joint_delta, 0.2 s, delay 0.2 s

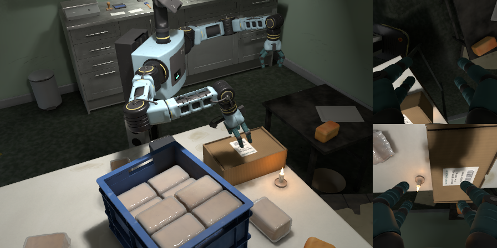R joints 93 79 -85 116 94 -78 -92, 467 -298 245, 25 19 -95, -63 78 -1, 79, tips 18 -48 131, 19 48 131, -19 48 131, -19 -48 131. L joints 86 57 -70 91 87 -106 -130, 505 316 273, 0 0 -100, 95 30 1, 70, tips 19 43 131, 19 -43 131, -19 -43 131, -19 43 131. Torso joints 723. Base. Camera 664 -1382 1064, -29 77 -57, 95 32 -6

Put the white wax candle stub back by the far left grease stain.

R506510508516510485507501t500500500i500500500m500500500r500500500 L500500500501499500501501t500499500i500500500m500500500r500500500 B500500500
